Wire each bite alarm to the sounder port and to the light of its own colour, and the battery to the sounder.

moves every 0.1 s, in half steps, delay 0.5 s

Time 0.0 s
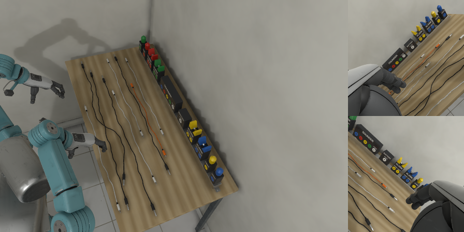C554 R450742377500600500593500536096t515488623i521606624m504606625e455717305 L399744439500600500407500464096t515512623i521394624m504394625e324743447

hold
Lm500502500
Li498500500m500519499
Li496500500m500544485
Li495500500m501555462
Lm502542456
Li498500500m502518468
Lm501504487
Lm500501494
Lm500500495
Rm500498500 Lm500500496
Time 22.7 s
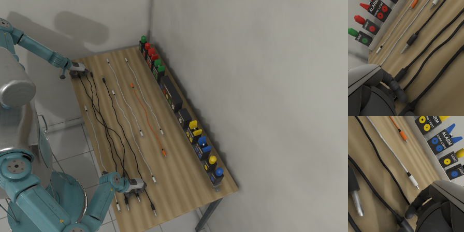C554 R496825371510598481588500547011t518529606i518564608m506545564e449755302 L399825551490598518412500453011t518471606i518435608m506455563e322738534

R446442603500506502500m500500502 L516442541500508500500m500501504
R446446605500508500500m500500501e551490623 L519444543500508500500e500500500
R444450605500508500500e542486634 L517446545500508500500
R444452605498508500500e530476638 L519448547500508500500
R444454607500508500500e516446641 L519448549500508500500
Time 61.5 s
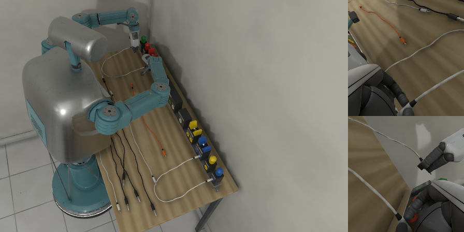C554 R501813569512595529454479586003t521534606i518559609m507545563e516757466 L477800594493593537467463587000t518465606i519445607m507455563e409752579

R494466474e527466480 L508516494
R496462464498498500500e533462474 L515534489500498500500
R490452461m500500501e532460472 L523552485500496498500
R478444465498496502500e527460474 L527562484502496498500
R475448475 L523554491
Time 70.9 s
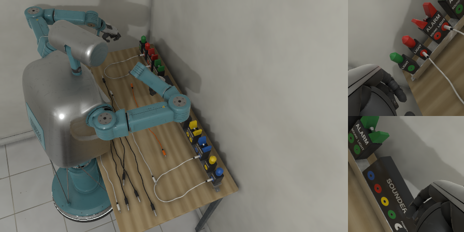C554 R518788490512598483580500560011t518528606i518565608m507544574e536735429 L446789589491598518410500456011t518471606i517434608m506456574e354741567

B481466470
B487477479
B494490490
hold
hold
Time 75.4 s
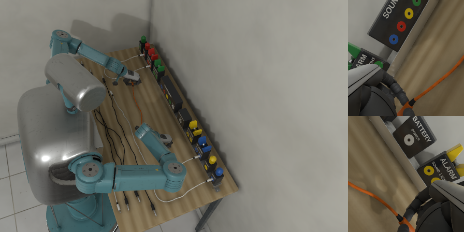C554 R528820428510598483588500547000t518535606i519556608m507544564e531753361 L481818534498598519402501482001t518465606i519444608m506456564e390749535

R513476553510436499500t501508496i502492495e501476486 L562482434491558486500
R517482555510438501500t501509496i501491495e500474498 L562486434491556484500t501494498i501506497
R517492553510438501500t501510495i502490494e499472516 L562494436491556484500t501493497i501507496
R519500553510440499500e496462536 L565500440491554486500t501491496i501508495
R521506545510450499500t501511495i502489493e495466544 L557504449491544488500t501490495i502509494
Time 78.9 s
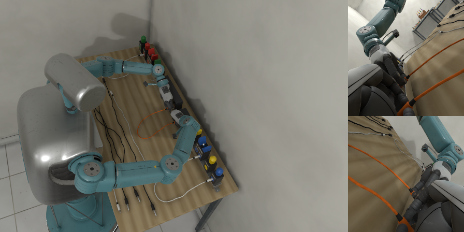C554 R543814467507596526453480586001t520534606i519556608m507545563e527759371 L533814488526592470465538586001t518465606i519444608m506455563e445771520

Rt499509496i501492495 Lt500490496i501510494
Rt500512494i502489493 Lt500487493i501513492
R506502500504502494500t501519489i504483488m500500501 L504500502504496492500t501479488i502519486m500500501
R508502500505502490500t502524485i505479484 L506500504505494484500t502477485i504522483
R508500500i503479483 L506498508505494486500t502477485
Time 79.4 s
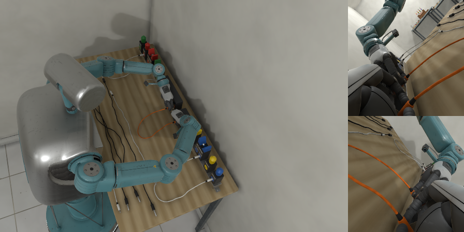C554 R543814468507596526453480586001t520534606i519556607m507545563e527759371 L534814488526592471465537586000t519465606i520444608m506455563e446771520

R512500499502502498500i505478483m500500499 L509498510504496492500m500500499
R516498501i505478482 L511498509
R516498503 L513496511
hold
R514498501
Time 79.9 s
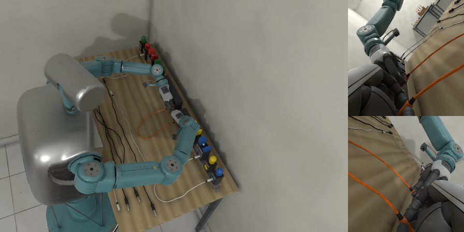C554 R544814467511595528452480586000t519536606i519556608m507545564e527760370 L534814488533591473465538586000t519464606i519444608m506455564e444772521

hold
hold
Rt501523484i505478483
hold
hold
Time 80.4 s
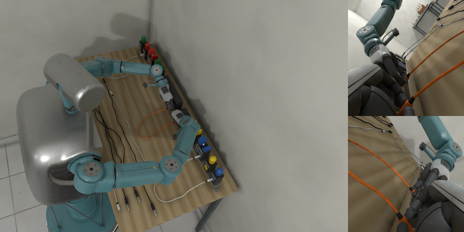C554 R545814468511595529453480586000t520536606i519556608m507545563e527760370 L535814489534590474466537586000t520463606i519444608m506455562e444772521

hold
Li506523481
hold
R512498497 L504498508
R514496497 L507498510
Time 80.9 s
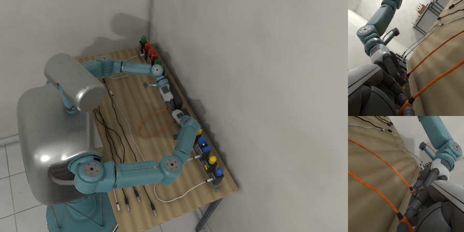C554 R545814468512595529453480586000t520536606i519556608m507545563e527760370 L536814489535590475466537586000t519463606i519443608m506455562e444772521

R518496499
L509496512
R518498499
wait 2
R506498500 L502498506
R498500498 L498500500
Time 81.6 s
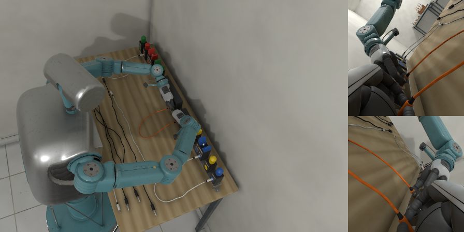C554 R545814468512595529453480586000t520537606i519556608m507545563e527760371 L536814489535590474466537586000t519463606i518443608m506455562e444772520

R496498498
R496498498 L498500500
Lt501478486
hold
Lt501480488i505522482
Lt501484491i505519485m500499499
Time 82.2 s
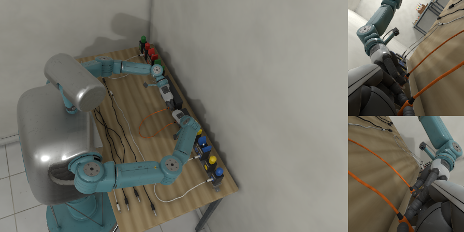C554 R545814468512595529453480586000t519537606i519556608m507545563e527760370 L536814489535590475465537586000t519463606i518444608m506455562e444772521

Rt501513493i503487492 Lt500491496i502511494m500500499
Rt501500500i500499500 Lt500499500i500501500m500501500
Rt500499500i500501500 Lt500501500i500499500m500501501
Rt500499500i500502500 Lt501501500i500498500
Rt500498499i500502499 Lt501502499i500498499
Rt501498500i500502500 Lt500503499i500498499
Rt500495500i499505499m500499504 Lt500505501i499496500
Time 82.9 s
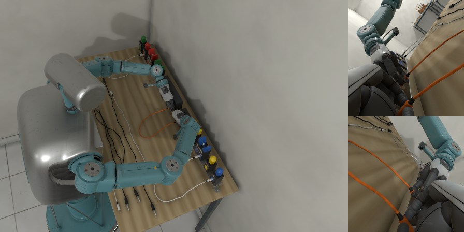C554 R545814468512595529453480586000t519537606i518556609m507545563e527760370 L536814489535590475465537586000t518464606i518444608m506455562e443772521

Ri500504499m500498507 Lt500503500
Rt499499500i500502499m500498507 Lt500501500m500501504
Rm499500506 Li500499500m500501506
R498492496m499501505 L496492500t499499500m500499507
R493480490e509480485 L488480503m500500506
R487470485500504500500t500498500i500502500e514468473 L474468506500496500500t499502500i500498499m500500505
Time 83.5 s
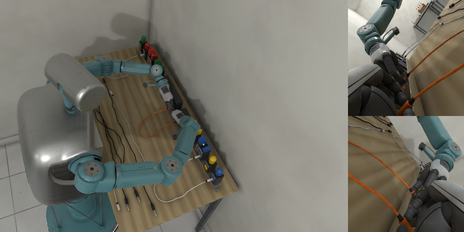C554 R545814468512595529453480586005t519532607i518561609m507544563e527760369 L535814489535590475465537586005t518468606i518439608m506456563e443772521

R477466483498510500500 L456462507500490502500
R475466477496520500500 L441466514502480506500m500500502e425470547
R474466473496530502500 L433472526502468508500e409460547
R476468467496538502500e508394471 L432476536503460510500m500500501
R478472465494538504500e501396480 L436482538501460510500
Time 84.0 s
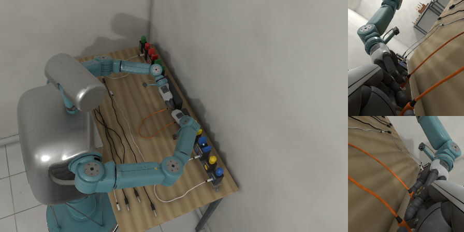C554 R544812467512595529453480586007t518531607i518563608m506543573e528758368 L534812489535590475465537586007t518469606i518437608m506456570e442771522

R480476465494536506500e499440478 L444488539501462510500
R484482467494538506500e500488472 L450492539503464510500
R488478465494544504500e502506466 L446490543503458512500
R489472457494552504500e502508466 L435492554503448514500
R489470453494558502500e500498474 L431494560503442514500
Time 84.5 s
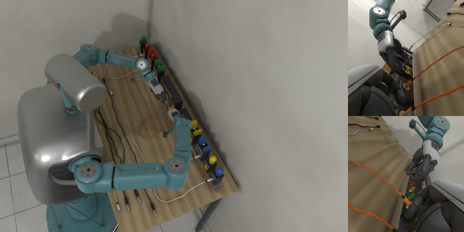C554 R539803460517596523472482594010t518529607i518565608m506544574e532740359 L520804495535593485445533576010t517471606i518435607m506456574e422763533

R491472450492558502500 L434494564503440514500
R491474450492558504500 L434498564505440516500
R491476448492558504500 L434502566505440516500
R493478444492560504500 L434502570505440516500
R495478442492560504500e496474508 L432504572503440516500
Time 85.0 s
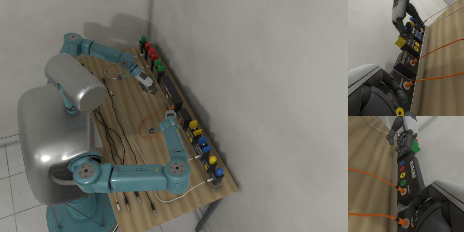C554 R534797450520597511510487599010t518529607i518565608m506544574e532734351 L504802508528596500417525550010t517471606i518435607m506457574e402752537

R494482438490558505500e496472508 L430506574503440516500
R496484434490556505500e496478504 L428510578505442516500
R496490438492546504500e498488494 L434516574505452514500
R499498448494534502500e498492492 L446518561503466510500
R500506464494520502500 L462518542502482506500
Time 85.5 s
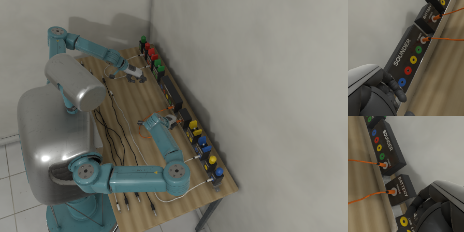C554 R532790435518598495559493580010t518529607i518565608m506544574e531731349 L486801525511598515401511500010t517471606i518435607m506457574e387744535

R499510482 L479516525502492502500
R500510492 L491512511
hold
hold
hold
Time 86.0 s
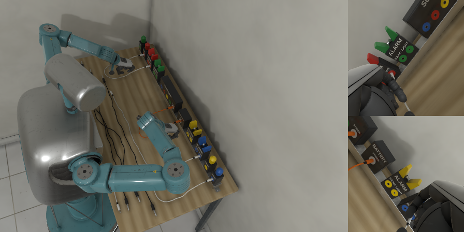C554 R531787419510598483588499547010t518529607i518565608m506544574e531726348 L468804544491598518410500456010t517471606i518435607m506457574e379739532

B496497500
B486490500
B474480500
B464472499
B460469499
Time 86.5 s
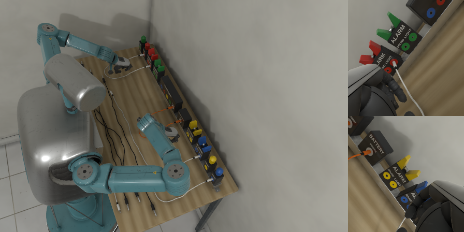C554 R530788416509598481590500544010t518529607i518565608m506544574e531727347 L464807548490598519412500452010t517471606i518435607m506457574e378738532

L500500500 B461470499
B468475499
B479484500
hold
R502502506500500500500
